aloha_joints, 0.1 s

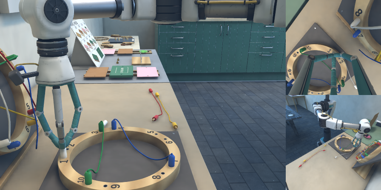R joints 98 28 -91 67 -90 89 -66, 675 -106 837, 0 1 -100, 26 -97 -1, 0, tips 0 -4 200, 5 4 201, -5 5 201. Torso joints 244. Base. Camera 506 465 1145, -2 -95 -32, -100 3 0
[1.712, 0.491, -1.584, 1.165, -1.563, 1.553, -1.159, 0.00, 0.000, -0.004, 0.200, 0.005, 0.004, 0.201, -0.005, 0.005, 0.201, 0.244, 0.000, 0.000, 0.000]

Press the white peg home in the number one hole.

[1.696, 0.488, -1.592, 1.157, -1.570, 1.541, -1.165, 0.00, 0.000, 0.005, 0.197, -0.007, -0.005, 0.196, 0.006, -0.003, 0.196, 0.243, 0.000, 0.000, 0.000]
